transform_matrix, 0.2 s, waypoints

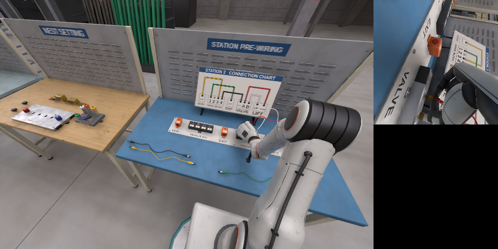R 736 -84 71, 77 -46 -45, 53 84 4, 0, tips 25 51 155, 26 79 157, 9 64 88, -15 62 79, -31 59 72. Base. Camera 19 178 780, 67 19 -72, 27 -96 0
matrix: -0.356 0.534 0.767 0.736 0.271 0.844 -0.462 -0.084 -0.894 0.044 -0.445 0.071; gripper: 0.000; thumb: 0.025 0.051 0.155; index: 0.026 0.079 0.157; middle: 0.009 0.064 0.088; ring: -0.015 0.062 0.079; little: -0.031 0.059 0.072
base: 0.000 0.000 0.000

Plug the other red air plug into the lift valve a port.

matrix: -0.311 0.532 0.788 0.735 0.263 0.844 -0.466 -0.084 -0.913 0.062 -0.403 0.063; thumb: 0.029 0.074 0.142; index: 0.031 0.058 0.144; ring: -0.015 0.062 0.078
base: 0.000 0.001 0.000
